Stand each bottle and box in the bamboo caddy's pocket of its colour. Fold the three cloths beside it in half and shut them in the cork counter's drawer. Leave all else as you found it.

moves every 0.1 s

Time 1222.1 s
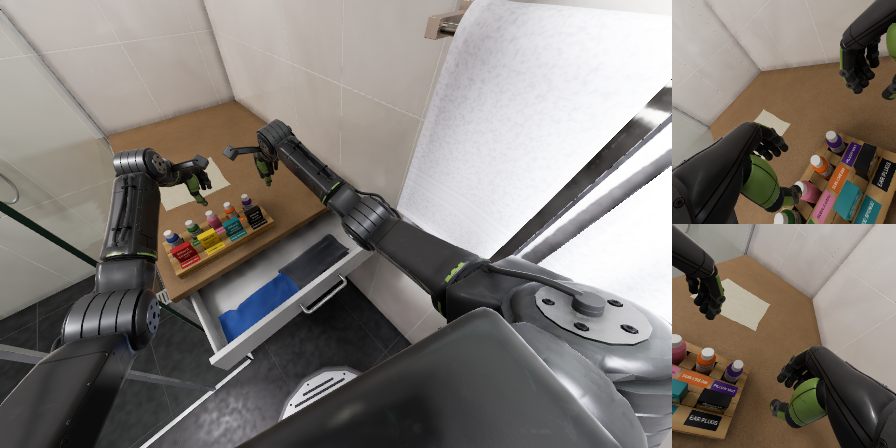C550 R444613397490599503453493588025t515527625i521567626m504567625r488567621l473569609e515585324 L402613380505600509520507402052t515487624i521420625m504420625r488419621l472417609e416586279 E475550

L496497501500499499500
hold
L500498499
hold
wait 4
L502498498
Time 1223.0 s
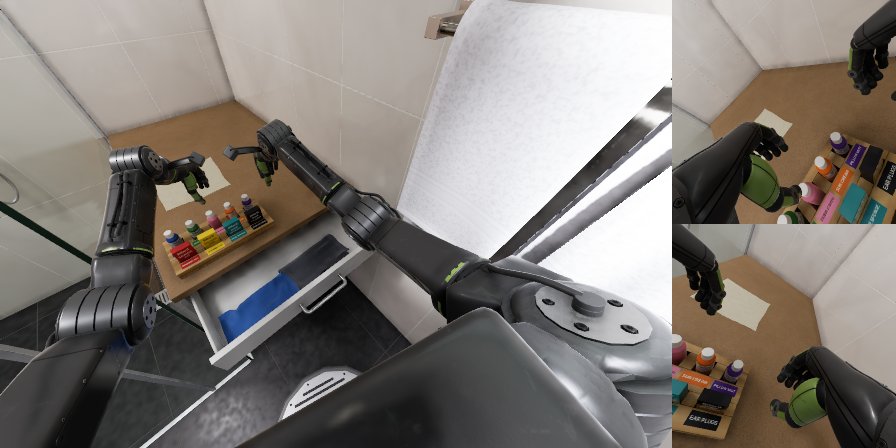C550 R444613397490599503453493588025t515527625i521567626m504567625r488567621l473569609e515585324 L400613381506599508521507402052t515487624i521420625m504420625r488419621l472417609e415584280 E475550

hold
hold
hold
B503499501
B510496504
B520493509
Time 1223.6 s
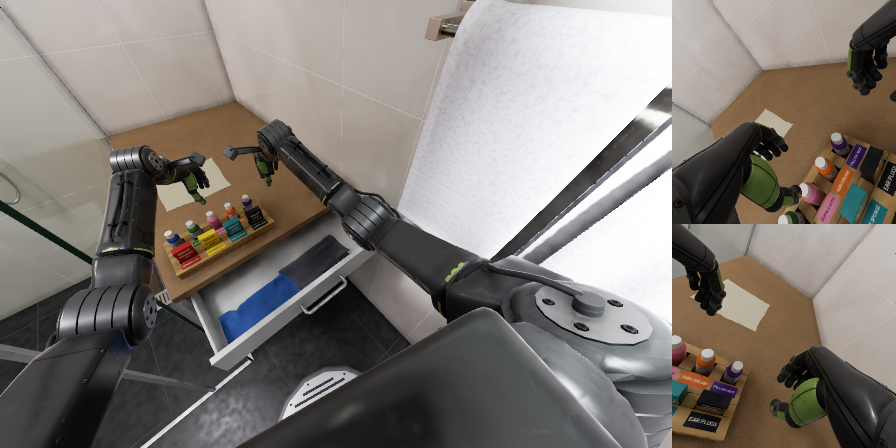C550 R444612397490599503453493588025t515527625i521567626m504567625r488567621l473569609e515585326 L401612381506599509521507402052t515487624i521420625m504420625r488419621l472417609e415584282 E475550

B530489513
B539487516
B543485517
L501499500 B544485518
B541486518
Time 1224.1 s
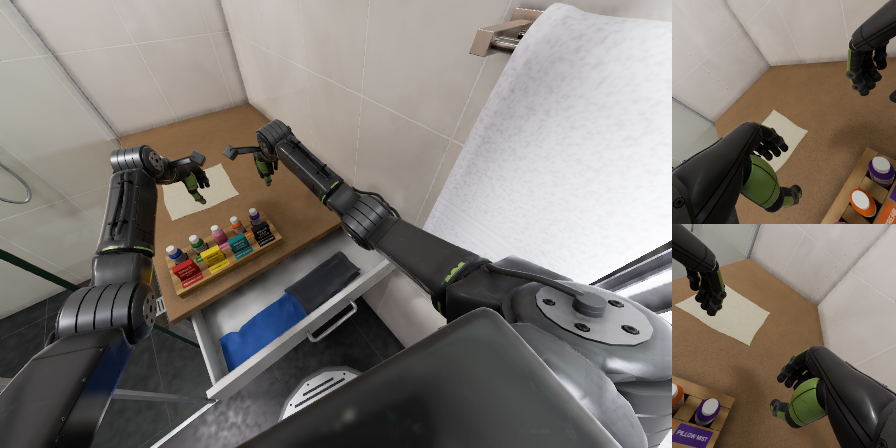C550 R444613397490600502453493588025t515527625i521567626m504567625r488567621l473569609e515585323 L401613381506600508521507402052t515487624i521420625m504420625r488419621l472417609e416584279 E475550

B537487516
B530490513
B520493509
B510497504
hold
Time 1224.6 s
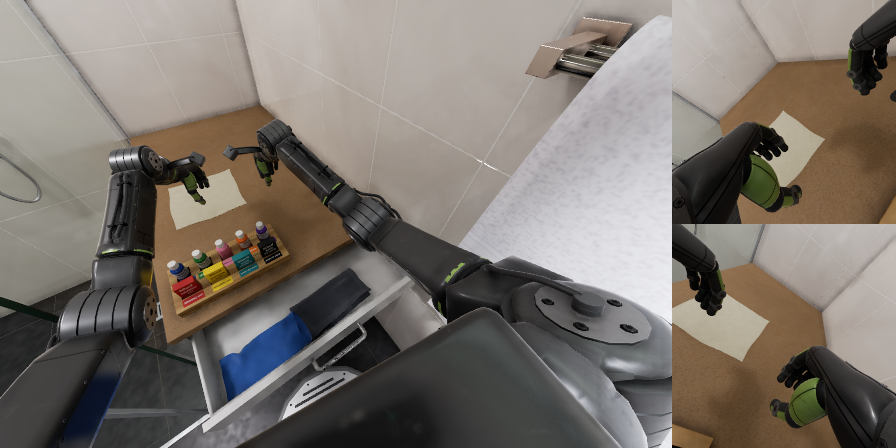C550 R444613396490599502453493588025t515527625i521567626m504567625r488567621l473569609e516586322 L401613379506600508521507402052t515487624i521420625m504420625r488419621l472417609e416585278 E475550

hold
hold
hold
hold
hold
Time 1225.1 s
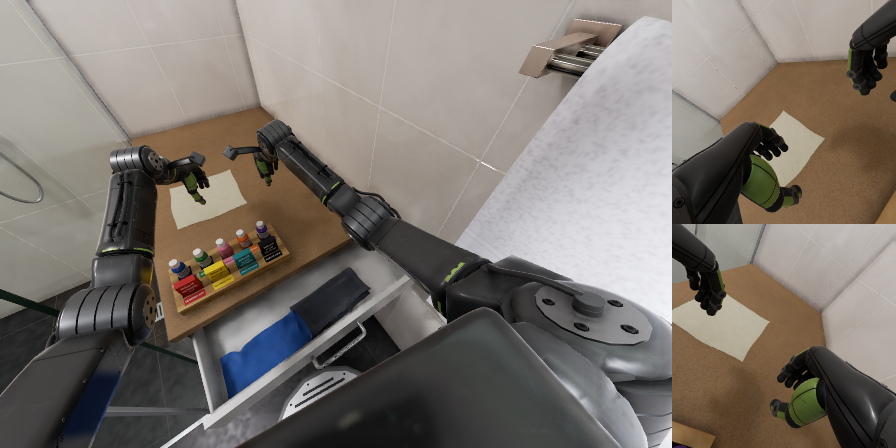C550 R444612397490599503453493588025t515527625i521567626m504567625r488567621l473569609e515585324 L401613381506599509521507402052t515487624i521420625m504420625r488419621l472417609e415584280 E475550

hold
hold
hold
hold
B504499501
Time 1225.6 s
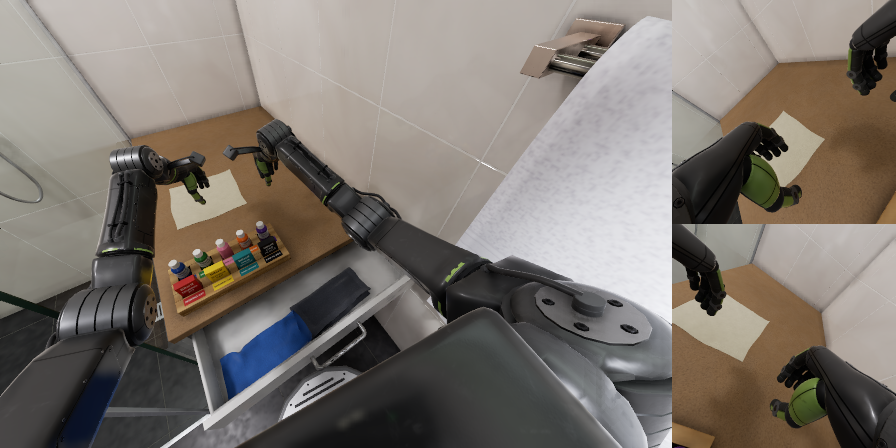C550 R444612397490599503453493588025t515527625i521567626m504567625r488567621l473569609e515585324 L401613381506599509521507402052t515487624i521420625m504420625r488419621l472417609e415585280 E475550

B512498502
B522496505
B532495507
B540494508
B543493508
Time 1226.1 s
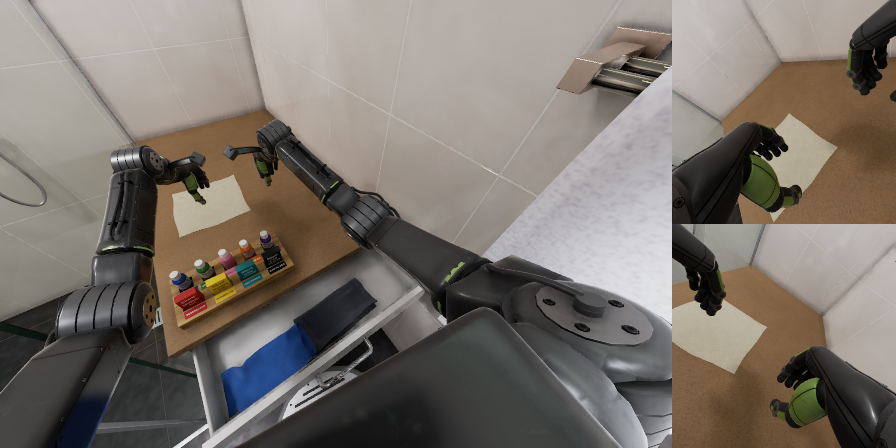C550 R443613398490599503453493588025t515527625i521567626m504567625r488567621l473569609e514585325 L400613381506599509521507402052t515487624i521420625m504420625r488419621l472417609e415584281 E475550

B543492509
B541493509
B536494507
B528496505
B518497504
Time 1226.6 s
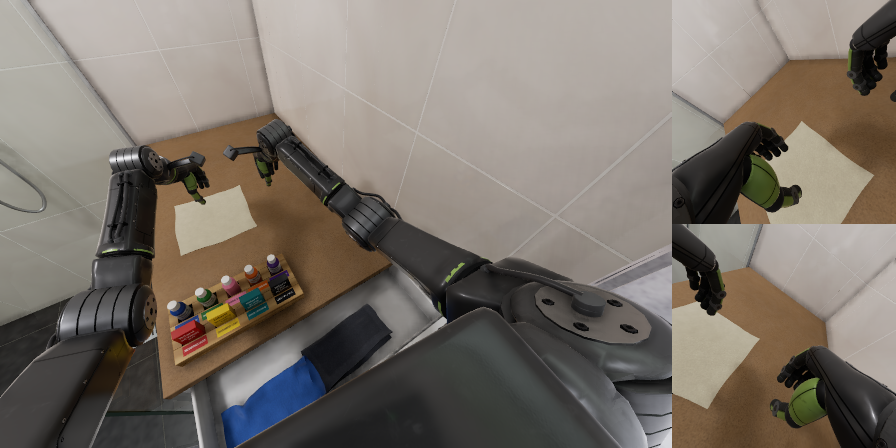C550 R444613396490599503453493588025t515527625i521567626m504567625r488567621l473569609e516585322 L401613380506600508521507402052t515487624i521420625m504420625r488419621l472417609e416585278 E475550

B507499502
hold
hold
hold
hold
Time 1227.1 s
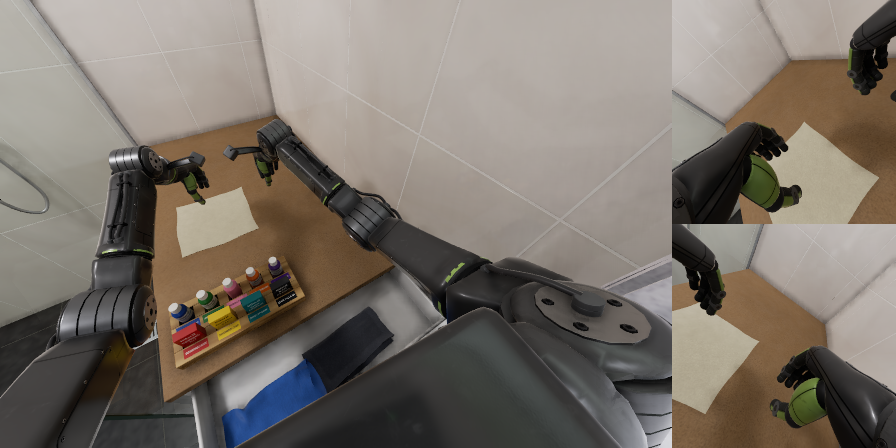C550 R444612397490599503453493588025t515527625i521567626m504567625r488567621l473569609e515586325 L401612381505599509521508402052t515487624i521420625m504420625r488419621l472417609e415585281 E475550

hold
hold
hold
hold
hold
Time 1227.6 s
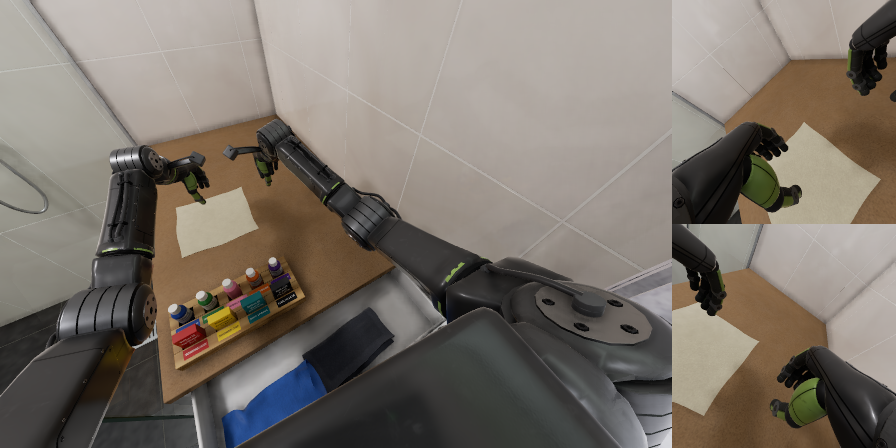C550 R444613397490599503453493588025t515527625i521567626m504567625r488567621l473569609e515585324 L401613380506599509521507402052t515487624i521420625m504420625r488419621l472417609e415585280 E475550

L501500498
L502512499499499500500
L505538498498498502500
L509565494496498503500e506515493
L511572489496498503500e505517492
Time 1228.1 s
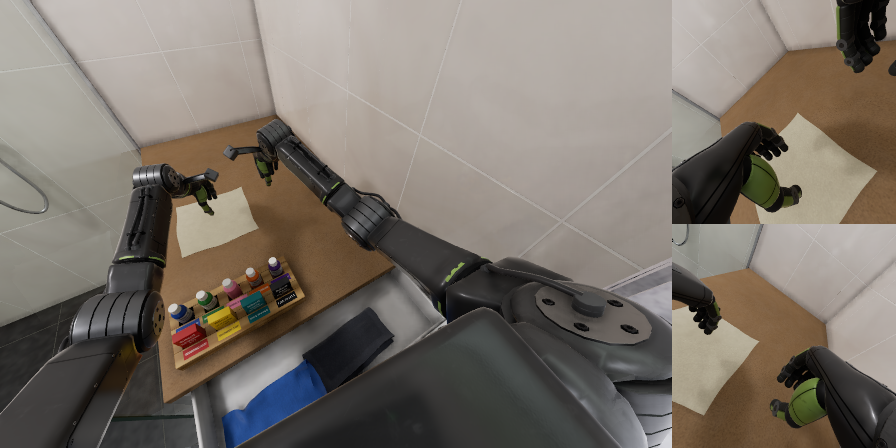C550 R444613397490599503453493588025t515527625i521567626m504567625r488567621l473569609e515585324 L403629380503600505523504403052t515487624i521420625m504420625r488419621l472417609e417589278 E475550

L507550490498498502500e505512495
L504520494
hold
hold
hold
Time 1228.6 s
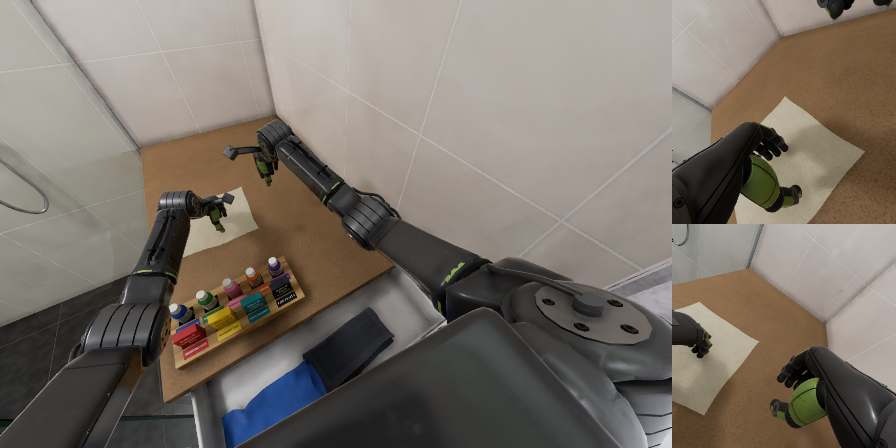C550 R444613397490599503453493588025t515527625i521567626m504567625r488567621l473569609e515585324 L404642377501600503524503403052t515487624i521420625m504420625r488419621l472417609e418593276 E475550

hold
hold
R501501498 L501501499
R501507498e498506500 L501507499e501504503
R501513499e498512501 L501512498e500512503
R501514499e498513501 L500513497e500513502
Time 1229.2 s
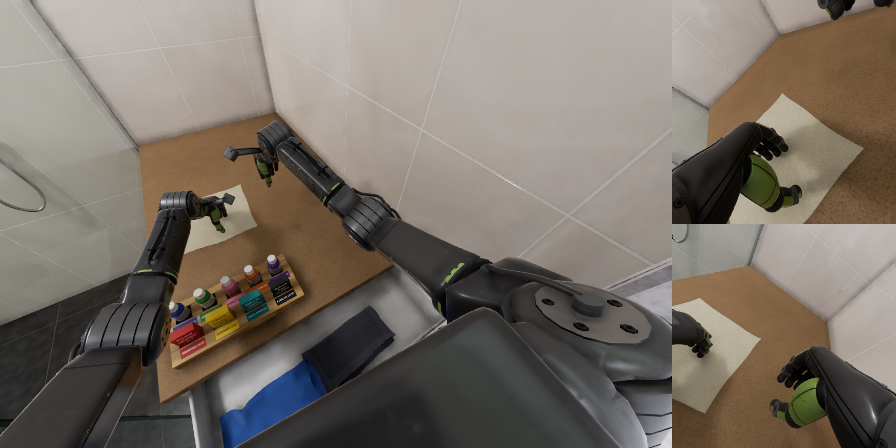C550 R444613397490599503453493588025t515527625i521567626m504567625r488567621l473569609e515585324 L404643377501600503524503403052t515487624i521420625m504420625r488419621l472417609e418592276 E475550

R500506499e498506501 L500506499e501506503
Re498500501
R501498499
L501498498
hold
hold
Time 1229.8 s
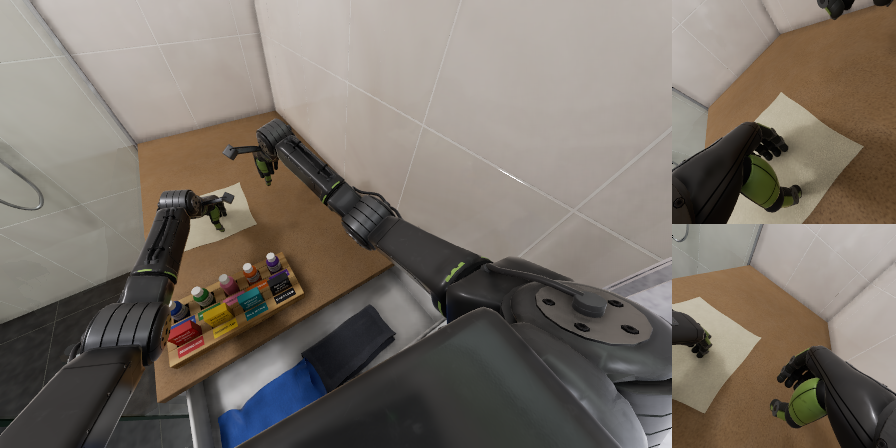C550 R444612397490599503453493588025t515527625i521567626m504567625r488567621l473569609e515585324 L404642377501600503524503403052t515487624i521420625m504420625r488419621l472417609e418593276 E475550

hold
L500500498
L500501498
L501502499
L501501499
L501500499
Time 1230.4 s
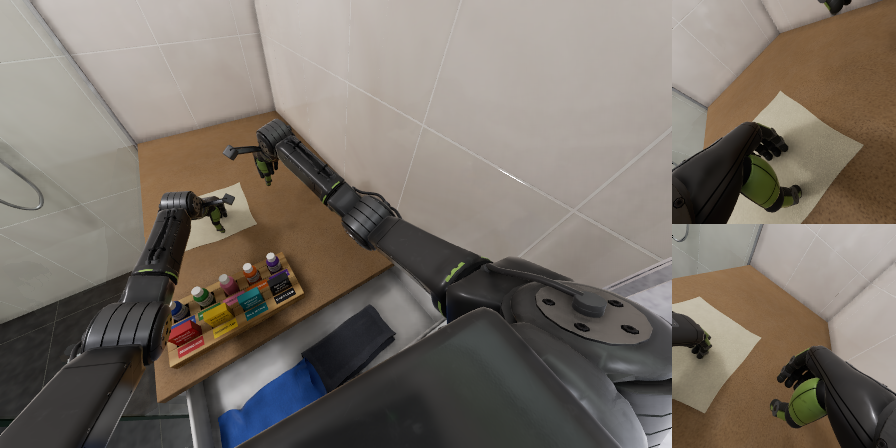C550 R444612397490599503453493588025t515527625i521567626m504567625r488567621l473569609e515585324 L404643377501600503524503403052t515487624i521420625m504420625r488419621l472417609e418593276 E475550

L501501498
L501501498
L501501498
hold
L501501498
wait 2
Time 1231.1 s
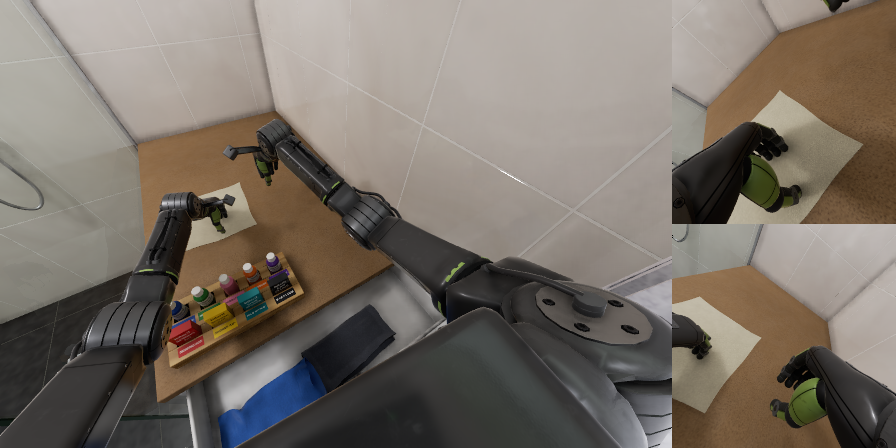C550 R444612397490599503453493588025t515527625i521567626m504567625r488567621l473569609e515585324 L404644378501600503524503403052t515487624i521420625m504420625r488419621l472417609e419593277 E475550

B498500499
B488501495
L501501498 B473503488
L503501494500500500500t503502501 B459506482
Lt505506502 B451507479
